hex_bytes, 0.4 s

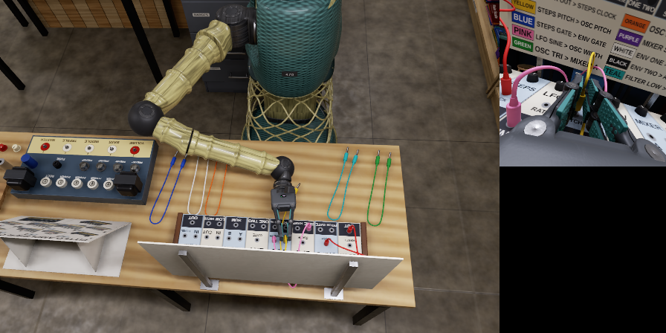R 25 1222 395, 1 2 -100, -100 1 -1, 12. Base. Camera 2160, -6 88 46, 100 7 0

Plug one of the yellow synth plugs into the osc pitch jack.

7827FF800800800800FFF800800800
